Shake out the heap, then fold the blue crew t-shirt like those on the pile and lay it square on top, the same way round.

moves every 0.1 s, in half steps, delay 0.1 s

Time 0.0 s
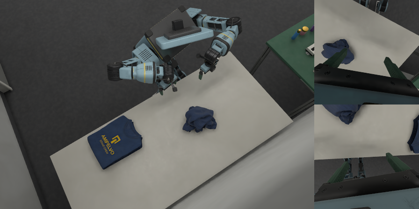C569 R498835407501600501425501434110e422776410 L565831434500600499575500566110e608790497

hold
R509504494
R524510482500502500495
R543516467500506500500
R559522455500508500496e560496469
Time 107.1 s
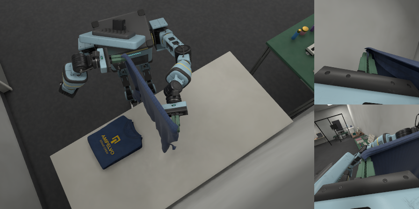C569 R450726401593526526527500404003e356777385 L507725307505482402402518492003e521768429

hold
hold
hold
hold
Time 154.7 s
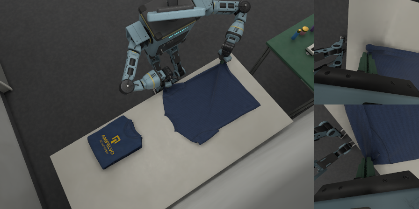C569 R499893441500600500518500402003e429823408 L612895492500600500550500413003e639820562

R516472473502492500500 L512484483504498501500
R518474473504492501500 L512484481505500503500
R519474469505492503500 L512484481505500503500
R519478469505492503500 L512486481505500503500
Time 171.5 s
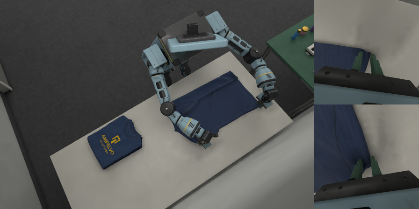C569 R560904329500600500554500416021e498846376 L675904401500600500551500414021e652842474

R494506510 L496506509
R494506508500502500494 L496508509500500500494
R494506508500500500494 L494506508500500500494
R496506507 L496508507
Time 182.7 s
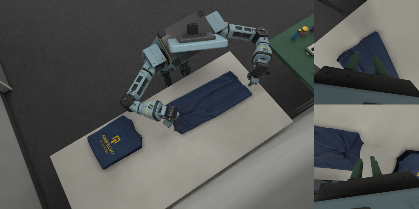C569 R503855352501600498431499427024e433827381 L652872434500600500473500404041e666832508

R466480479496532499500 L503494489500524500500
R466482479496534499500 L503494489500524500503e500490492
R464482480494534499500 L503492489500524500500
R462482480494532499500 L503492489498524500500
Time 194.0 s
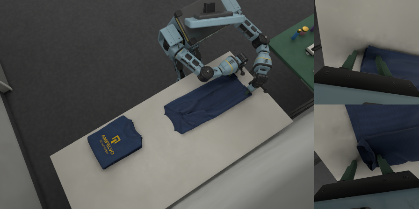C569 R633904472495600497415495448059e565843439 L661904429495600497415495448055e674846507

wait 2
R500502498 L500502500
R500504498 L500504500
R500506500
R500506500 L500504500
L500506500
hold
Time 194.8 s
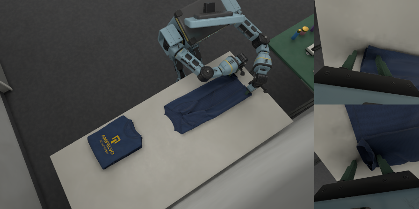C569 R633905472495600497415494448059e565843439 L661904429495600497415494448055e674846507

hold
R500504500500500500489 L500506500502500500489
R498504499 L498506499
R495504495500500498483 L495506497502500500485
R492506494 L493506496
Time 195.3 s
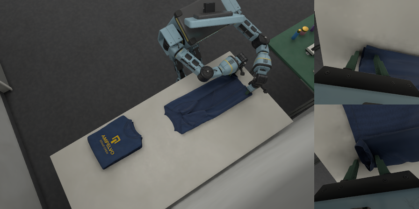C569 R632905471495600497415494448036e565843438 L660904428495600497415494448034e673846506

R493506496502500500488 L495506495500500498490
R492504494 L493506496
R492506494500500500490 L493506496502500500490
R490506494500500500490 L490506494502500500490
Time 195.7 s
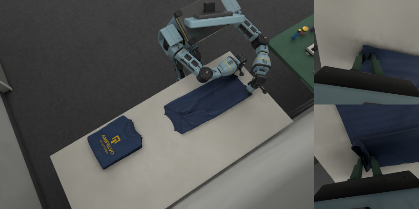C569 R630905470495600497415494448016e563843437 L658904427495600497415494448015e672846505

R490504494500500500492 L490506494502500500492
R492504494500500500493 L490506494500500500493
R492506494 L491506496
R493506496 L493506496
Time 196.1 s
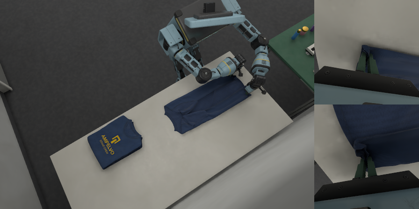C569 R628905469495600497415494448008e562843435 L656904426496600497415495448008e671846504

R495504497 L495506497
hold
R500506498
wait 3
R498496499501500498500 L498496500502500500500
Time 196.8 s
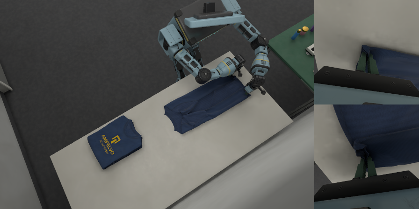C569 R628905469495600497415495448008e561843435 L656904426496600497415495448008e671846503

R497484497 L498486499503500497500
R495468495503498495500 L495472495503500495500
R491456496504498493500 L492460494505500495495
R488454495 L490456492
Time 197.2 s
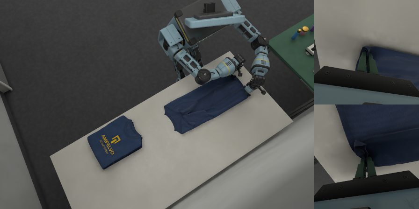C569 R627900468498600499415498448006e558841431 L655900425498600499415498448005e670843501

R488456495501500498500 L489458490501502498500
R488462495 L487462491
R486466493 L488466493
R488474493 L488476495
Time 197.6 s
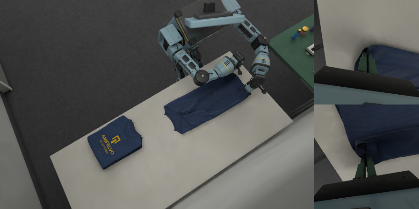C569 R624891467500600500415500448006e555838428 L652891423500600500414500449003e668838499

R493482496 L491482496
R496494499 L495492497
hold
hold
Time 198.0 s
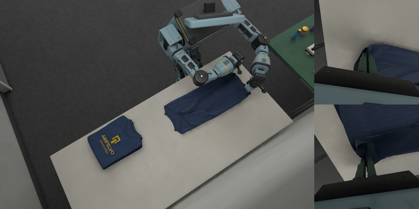C569 R623888467500600500415500448006e555837427 L651888422500600500414500448003e668837498

R500500500
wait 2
R500498498 L500498500
R495490497 L498490499501500498500
R490478494501500498500e489484488 L492480494
R486466491503500495500 L486466491503500495500
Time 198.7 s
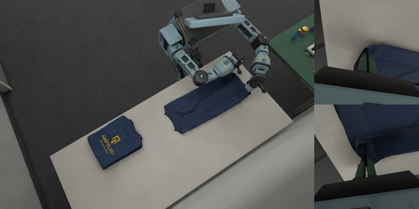C569 R622886466500600500415500448006e553835426 L651886422500600501414501448003e667836497

R483456490504500493500 L481456490504498493500
R481452488504500493500 L481452488504498493500
R479450489505500495500 L480452486504500493500
R479452489505500495500 L481452488504500493500
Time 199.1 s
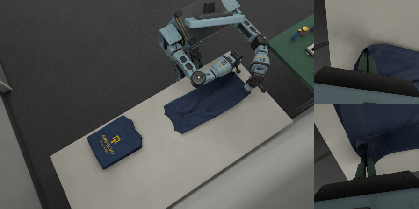C569 R618876464505600503415506448006e548831421 L647877420505600503415506448003e662830492

R481452490504500493500 L481454488504500493500
R483458490504500493500 L483458490504500493500
R484464492503500495500 L486464491502500493500
R488472493501502498500 L488472493503500495500e481472490
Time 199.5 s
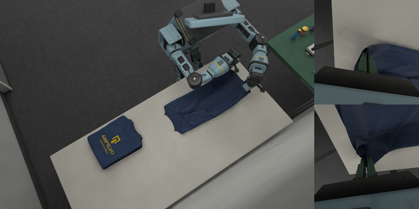C569 R614867461510599507415512448006e542828418 L642867417510599506415512448003e656823487

R493480496 L493480496e488470493
R498492499502500500500 L497490497
R500498500
hold
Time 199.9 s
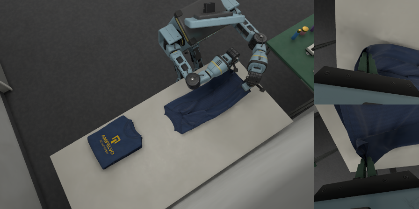C569 R613863461512599508415514449006e541828417 L641863416512599508416514448003e655820486

hold
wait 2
B500499500
B500497500
B500494500
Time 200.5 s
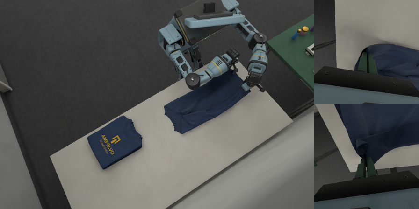C569 R613863461511599508415514449006e540827417 L641863416512599507416514448003e654820486

B500491500
B499488500
B499485500
B499482500
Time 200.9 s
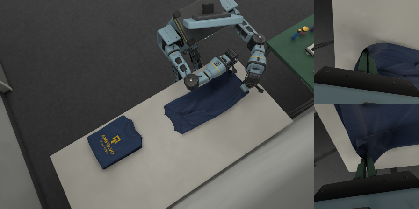C569 R609863458511599508415514449006e536827415 L637863414512599507416514448003e650820483

B500480500
B500477500
B499474500
B499472500
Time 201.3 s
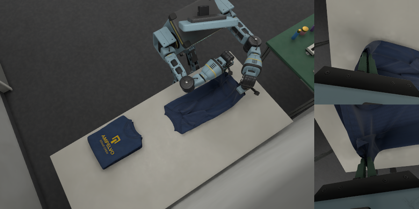C569 R601863454511599508415514449006e527827410 L629863409512599507416514448003e641820478

B499470500
B499469500
B498467500
B498465500
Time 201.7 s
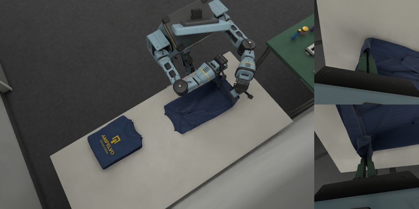C569 R589863447511599508415514449006e515827403 L617863403512599507416514448003e629820472

B499464500
B499463500
B499462500
B499461501
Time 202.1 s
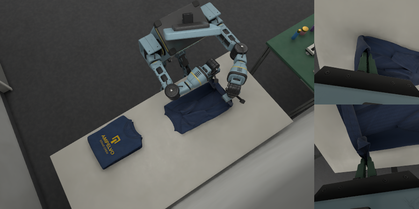C569 R575863439511599508415514449006e501827395 L603863395512599507416514448003e615820464

B499461501
B498461500
B498461500
B499462500
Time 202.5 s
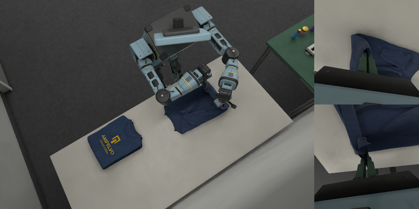C569 R560863431511599508415514449006e486828386 L588863387512599508416514448003e600820455

B499462500
B499463500
B498464500
B498465500
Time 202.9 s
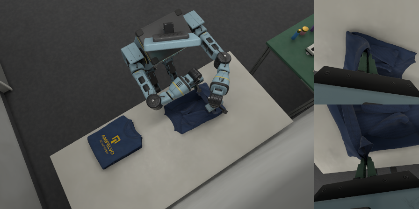C569 R545863423512599508415514449006e472827378 L574863378512599508416514448003e585820447

B499466500
B499468500
B499470500
B499472500
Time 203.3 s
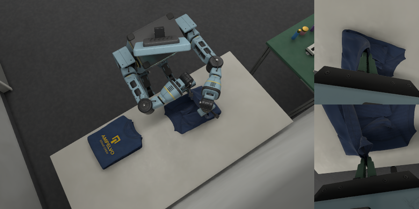C569 R532863415512599508415514449006e459828371 L561863371512599508416514448003e573820440

B499474500
B499477500
B499479500
B500482500
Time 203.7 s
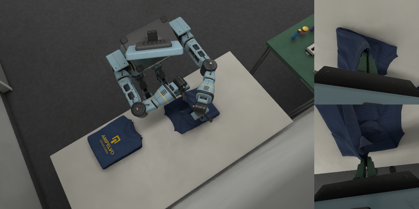C569 R523863410512599508415514449006e450828366 L551863366512599508416514448003e564820435

B500484500
B500487500
B499490500
L500500502 B499493500
